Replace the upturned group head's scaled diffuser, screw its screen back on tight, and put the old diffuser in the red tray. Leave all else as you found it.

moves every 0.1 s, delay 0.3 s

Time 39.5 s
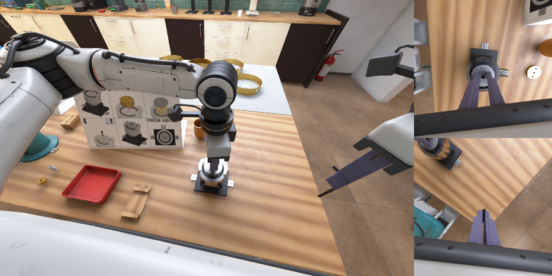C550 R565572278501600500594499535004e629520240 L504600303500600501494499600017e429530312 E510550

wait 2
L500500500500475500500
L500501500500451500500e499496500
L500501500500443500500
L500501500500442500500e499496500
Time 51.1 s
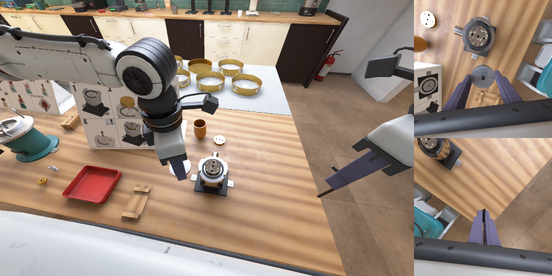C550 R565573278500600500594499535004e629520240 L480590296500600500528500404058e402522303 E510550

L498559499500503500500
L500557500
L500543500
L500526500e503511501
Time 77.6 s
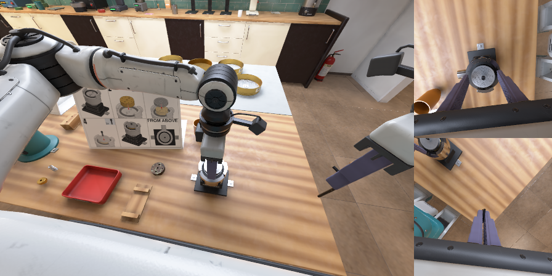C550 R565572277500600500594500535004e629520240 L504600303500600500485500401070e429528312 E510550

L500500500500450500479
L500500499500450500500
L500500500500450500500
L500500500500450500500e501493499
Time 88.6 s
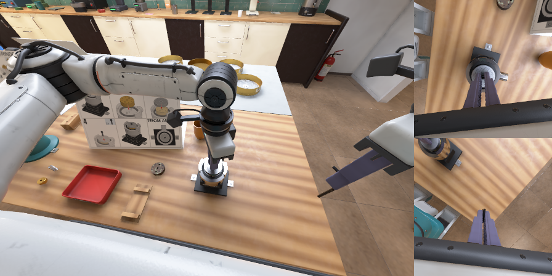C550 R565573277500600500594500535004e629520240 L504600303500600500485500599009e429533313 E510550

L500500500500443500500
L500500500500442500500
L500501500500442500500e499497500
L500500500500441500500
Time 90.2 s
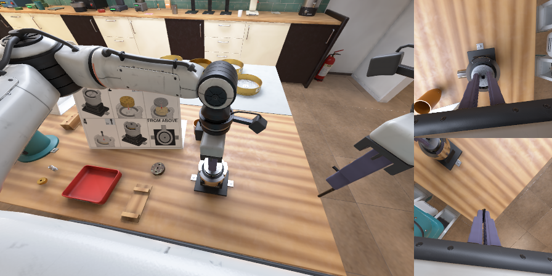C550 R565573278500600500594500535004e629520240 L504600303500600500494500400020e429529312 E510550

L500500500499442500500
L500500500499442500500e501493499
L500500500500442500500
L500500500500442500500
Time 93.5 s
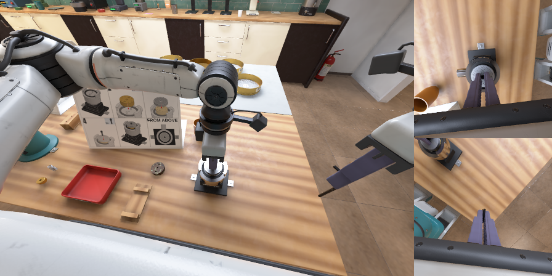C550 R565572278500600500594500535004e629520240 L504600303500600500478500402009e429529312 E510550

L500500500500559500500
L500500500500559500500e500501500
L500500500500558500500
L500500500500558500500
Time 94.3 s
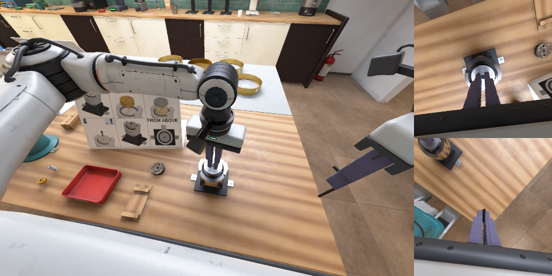C550 R565572277500600500594500535004e629520240 L504600303500600500405500532009e429532313 E510550

L500500500500554500511e500500500
L500500500500534500500
L500500500500509500500
L500500500500479500500
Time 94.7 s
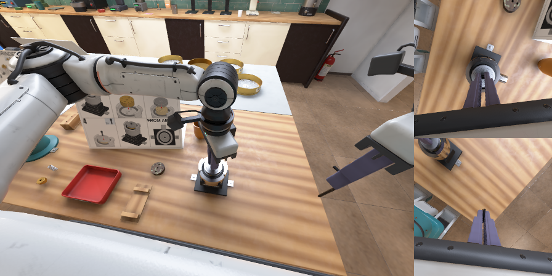C550 R565572277500600500594500535004e629520240 L504600303500600500465500594009e429533313 E510550

L500500500500454500500
L500500500500443500500
L500500500500441500500e499497500
L500500500500441500500
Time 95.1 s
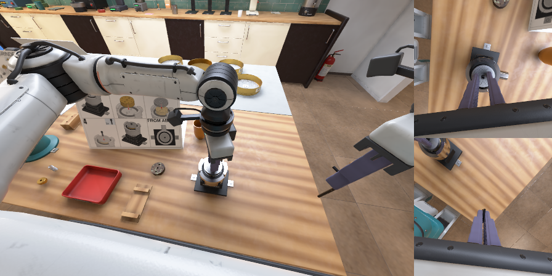C550 R565573277500600500594500535004e629520240 L504600303500600500471500596020e429533313 E510550

L500500500500442500500e498496500
L500500499500442500500
L500499500500442500500
L500500500500442500500e501494499
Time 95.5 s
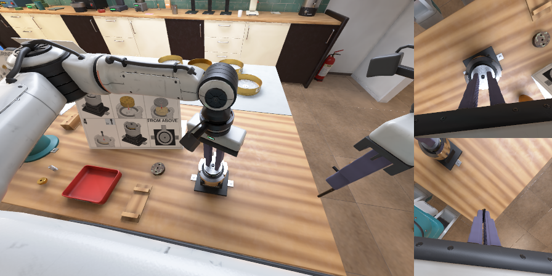C550 R565573278500600500594500535004e629520240 L504601303500600500407500537020e429532313 E510550

L499500500500441500500
L500499500500441500500
L500499500500442500500
L500500500500442500500
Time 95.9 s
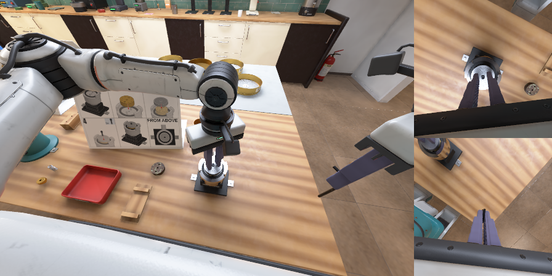C550 R565572277500600500594500535004e629520240 L504600303500600500408500462020e429530312 E510550

L500500500500442500500e500495500
L500500500500441500500
L500501500500441500500
L500501499499442500500e500494499
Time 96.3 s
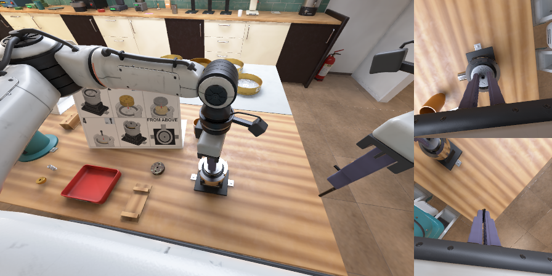C550 R565572278500600500594500535004e629520240 L504600303500600500483500401020e429529312 E510550

L500500500500442500500
L500499500500442500500
L500500500500442500500
L500500500500441500500e500494499
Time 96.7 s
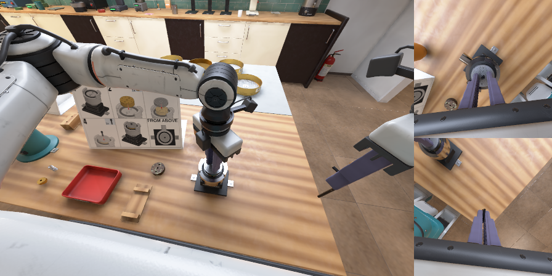C550 R565573277500600500594500535004e629520239 L503600303500600500566500425020e429527312 E510550

L500500500500441499500
L500500500500442499500
L500500500500442500500
L500500500499442500500e501493499
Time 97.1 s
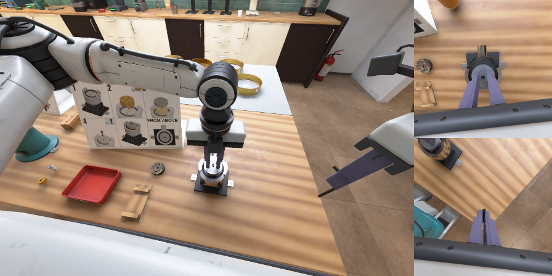C550 R565572277500600500594500535004e629520240 L504600303500600500600500494020e430525312 E510550

L500500500500446500480
L500500500500465500500
L500500500500486500500
L500500500
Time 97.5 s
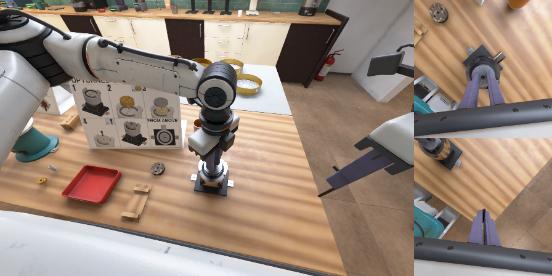C550 R565572278500600500594500535004e629520240 L503600303500600500560500580020e429523311 E510550

hold
hold
hold
hold
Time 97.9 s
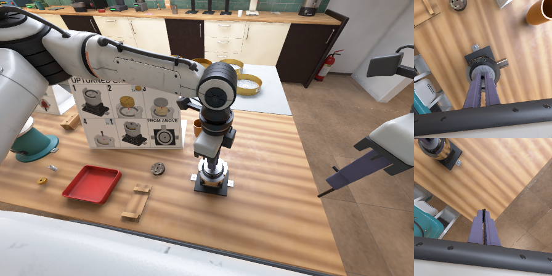C550 R565573277500600500594500535004e629520240 L503600303500600500541500591009e430522311 E510550

L500500500500525500500
L500500499500550500500e498505501
L500500499500558500500
L500500499500558500500e498505501
L500500499500558500500
L500500499500558500500
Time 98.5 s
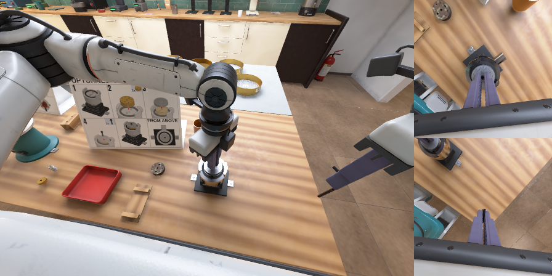C550 R565573277500600500594500535004e629520239 L503600303500600500572500570009e429523311 E510550

L500500499499558500500e501503500
L500500499499559500500
L500500499500559500500
L500500499500558500500
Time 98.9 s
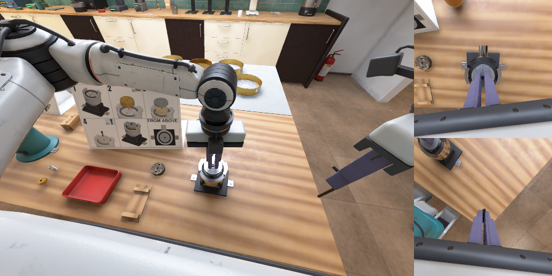C550 R565573277500600500594500535004e629520239 L504601303500600500600500500009e429526312 E510550

L500500499500558500500e500504501
L500500499500559500500
L500500499500559500500
L500500500500558500500e500502500
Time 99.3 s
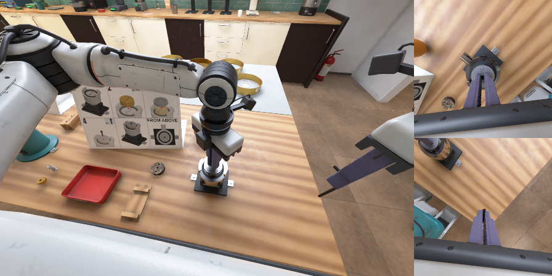C550 R565572277500600500594500535004e629520239 L504600303500600500562500422009e429528312 E510550

L499500500500558500500
L500500500500558500500
L500500500500558500500e501501500
L500500500500558500500
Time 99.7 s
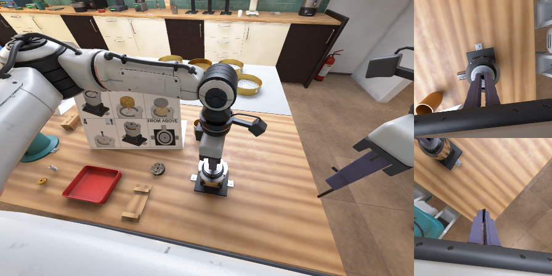C550 R565573277500600500594500535004e629520239 L504601303500600500467500405009e429530312 E510550

L500500500500559500500
L500500500500559500500
L500500500500558499500e499502500
L500500500500558499500
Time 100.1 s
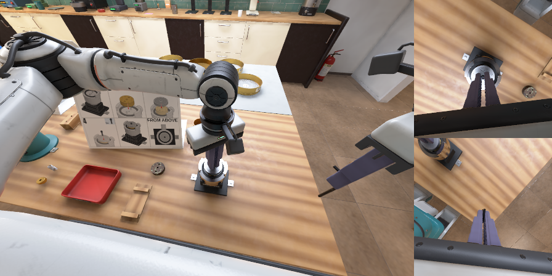C550 R565572277500600500594500535004e629520240 L504600303500600500406499466009e429530312 E510550

L500500500500558500500
L500500500500558500500e500501500
L500500500500559500500
L500500500500555500511
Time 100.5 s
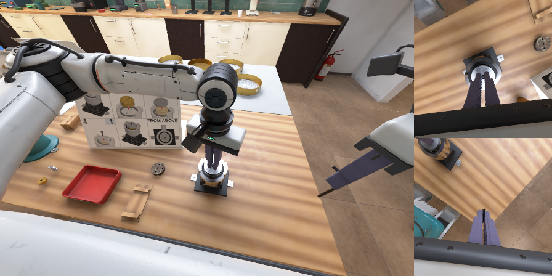C550 R565572278500600500594500535004e629520240 L504601303500600500409500542009e429532313 E510550

L500500500500535500500
L501500500500513500500
hold
L500500500
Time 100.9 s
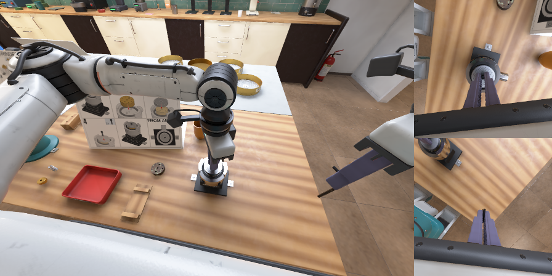C550 R565573277500600500594500535004e629520240 L503601303500600500485500599009e429533313 E510550

L500500500500500500500
hold
L500500500
hold
hold
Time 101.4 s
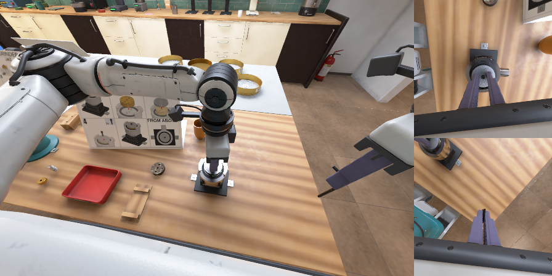C550 R565572277500600500594500535004e629520240 L504601303500600500497500600020e429534313 E510550

L495488501500493500540
R499500500 L489477502500483500540
R493500503500498500500 L479483504500468500540e478486495
R484500506500495500500 L470495506500454500540
R469500512500491499500 L466500508500448500520
R457500518500488500500e472485545 L466501508500447500500
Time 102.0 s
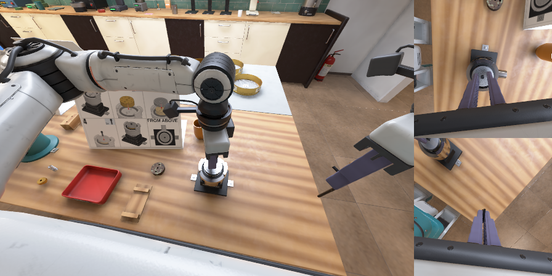C550 R565573278500600500594500535004e629520240 L501596303500600500484500599030e427531312 E510550

R451500521500486500500e466485547 L466501507500446500500
R449500522500485501500e461488545 L466501507499446500500
R447500522501484501500e458492542 L466501507499447500500
R447500522501484501500e455494538 L466501507500447501500
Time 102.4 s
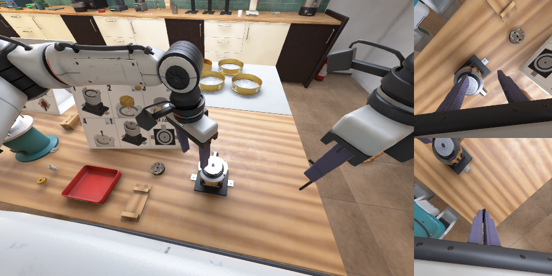C550 R555572282501600500590499544004e621515254 L489594306500600501428500569072e412529308 E510550

R447501522501485501500e453495533 L466501507500447501500
R448501522501485501500 L467500507500447500500
R450500522501485501500 L467501507500447500500
R454500520501486501500 L467502507499448501500
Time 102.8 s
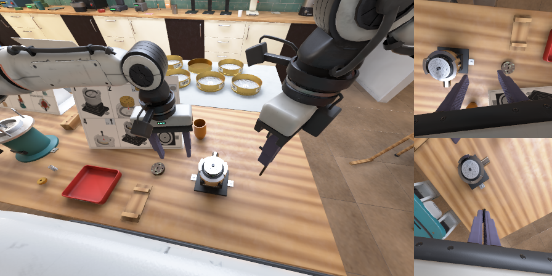C550 R530572292501600500575500566004e602511273 L472595310500600500401500484072e397529301 E510550

R466500515501490501500 L469507506499453501500e480502481
R479500510501494500500 L475516505500460501500e482504483
R491500505 L484532503500474500500e489511489
R498500502 L493544502500488500500
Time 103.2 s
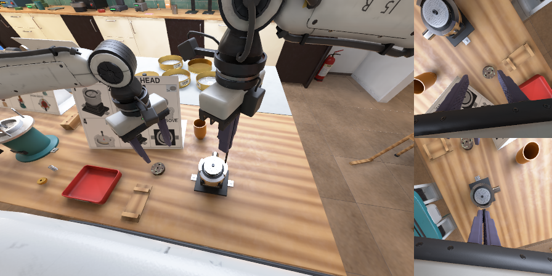C550 R508573301500600500559500581004e580511284 L458595313500600500444500417072e385531292 E510550

R500500501500500501500 L498539501500496501500
L500527500
L500514500501500500500
hold
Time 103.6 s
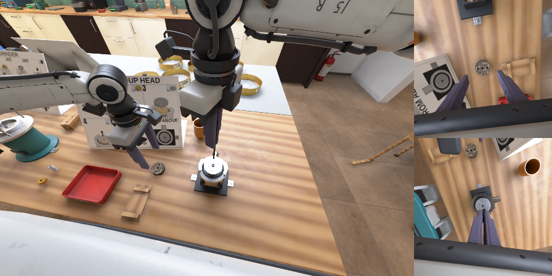C550 R502573304501600501555499584004e575511286 L450608314500600500483500401072e380535287 E510550

hold
hold
R501505501500508500500
R501510501500517500500
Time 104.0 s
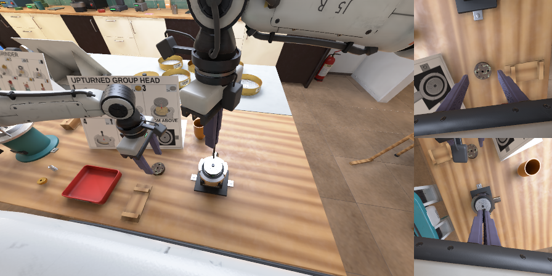C550 R502573304500600500554500584004e575512286 L450616314500600500484500401072e381538287 E510550

R501515502500524500500
R501518502500528500500e501501500
R502517502499526500500e501500500
R502513501500520500500
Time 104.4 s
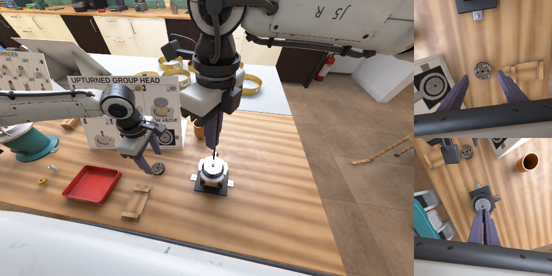C550 R502575304500600500565500576004e575512286 L450616314500600500484500401072e381538287 E510550

R501509501500513500500
R500506500500510500500
R500504501500513500500
R501504500500519500500
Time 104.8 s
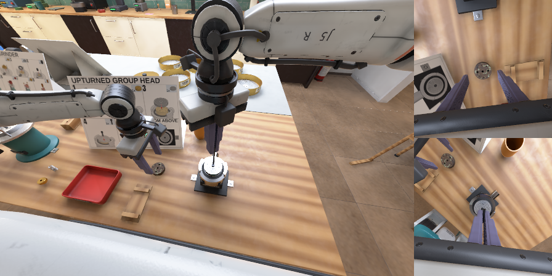C550 R503582305500600500587500550004e575513286 L450616314500600500484500401072e381538287 E510550

R502504500500530501500
R503504500500540501500
R503504500500544500500e502492496
R503504500500544500500e501491496
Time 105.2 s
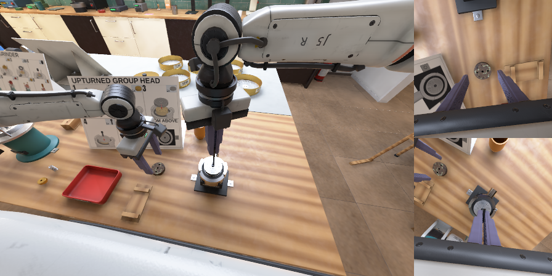C550 R503584305501600500596499527004e575513286 L450616314500600500484500401072e381538288 E510550

R503504499500544500500e501491496
R503504499500545500500e501490495
R502504498500545500500e500490495
R502504498500545500500e500489495
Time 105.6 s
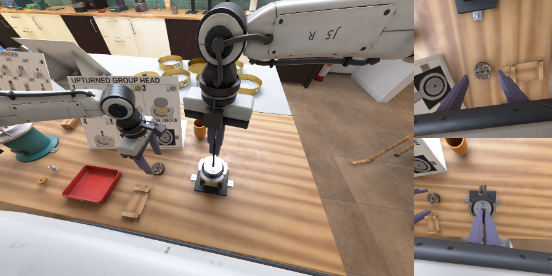C550 R505583305500600500593499464004e576509285 L450616314500600500484500401072e381538288 E510550

R502504497501544500500
R501504497501544500500
R500504497500545500500
R500504497500545500500
